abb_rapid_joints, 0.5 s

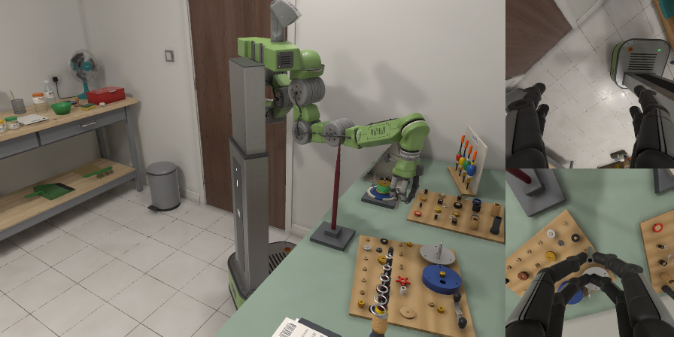R joints 70 5 85 24 62 -150 -28, 244 -647 188, 0 0 -100, 94 35 0, 5, tips 19 -10 147, 18 11 147, -18 6 145, -18 -6 146. L joints 99 -58 95 78 115 154 106, 37 471 124, 0 0 -100, 0 -100 0, 126, tips 18 74 147, 18 -74 147, -18 -74 147, -18 74 147. Torso joints 694. Base. Camera -566 -1572 820, 26 87 -41, 95 -30 -3
T_ROB_R: MoveAbsJ [70.1,5.1,85.1,23.6,62.2,-150.2,-28.4], vmax, fine, tool0;
T_ROB_R: g_MoveTo 5.0;
T_ROB_R: Set_thumb [18.8,-9.6,146.9];
T_ROB_R: Set_index [18.4,11.5,147.0];
T_ROB_R: Set_middle [-18.4,5.8,145.4];
T_ROB_R: Set_ring [-18.4,-5.5,145.5];
T_ROB_L: MoveAbsJ [99.0,-58.2,95.1,78.1,115.0,153.7,106.0], vmax, fine, tool0;
T_ROB_L: g_MoveTo 126.1;
T_ROB_L: Set_thumb [18.4,74.0,146.6];
T_ROB_L: Set_index [18.4,-74.1,146.5];
T_ROB_L: Set_middle [-18.4,-74.1,146.5];
T_ROB_L: Set_ring [-18.4,74.1,146.5];
Set_torso [694.4];
Set_base [0.0,0.0,0.0];

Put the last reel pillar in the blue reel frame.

T_ROB_R: MoveAbsJ [69.9,3.2,87.4,23.7,62.6,-150.9,-27.6], vmax, fine, tool0;
T_ROB_R: g_MoveTo 0.0;
T_ROB_R: Set_thumb [18.8,0.6,142.6];
T_ROB_R: Set_index [18.4,-3.6,140.6];
T_ROB_R: Set_middle [-18.4,-5.1,140.2];
T_ROB_R: Set_ring [-18.4,5.4,140.2];
T_ROB_L: MoveAbsJ [99.0,-56.3,94.8,76.1,115.0,153.6,106.1], vmax, fine, tool0;
Set_base [-12.7,62.7,7.3];
